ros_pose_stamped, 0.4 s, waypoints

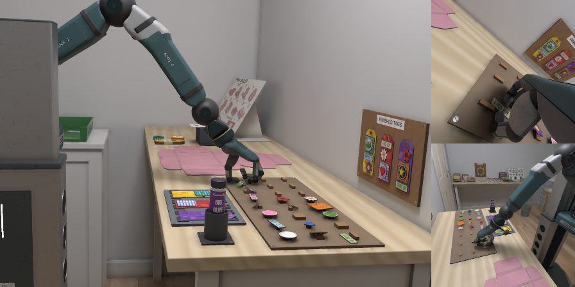R -30 -613 -5, 1 -1 -100, -19 -98 0, 12, tips 17 27 106, 18 66 107, 6 43 74. Base. Camera -1323 -286 343, 97 -18 -17, -18 -98 4
pose: {position: {x: -0.0300, y: -0.6125, z: -0.0046}, orientation: {x: 0.996, y: -0.094, z: 0.007, w: 0.002}}
gripper: {position: 0.0122}
thumb: {thumb_x: 0.0172, thumb_y: 0.0274, thumb_z: 0.1063}
index: {index_x: 0.0176, index_y: 0.0659, index_z: 0.1071}
middle: {middle_x: 0.0062, middle_y: 0.0433, middle_z: 0.0739}
base: {forward: 0.0000, left: 0.0000, turn_left: 0.000}

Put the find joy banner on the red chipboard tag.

pose: {position: {x: -0.0300, y: -0.6128, z: -0.0056}, orientation: {x: 0.995, y: -0.095, z: 0.006, w: 0.002}}
gripper: {position: 0.0052}
thumb: {thumb_x: 0.0172, thumb_y: 0.0324, thumb_z: 0.1064}
index: {index_x: 0.0176, index_y: 0.0598, index_z: 0.1075}
middle: {middle_x: 0.0062, middle_y: 0.0433, middle_z: 0.0741}
base: {forward: -0.0001, left: 0.0000, turn_left: 0.000}
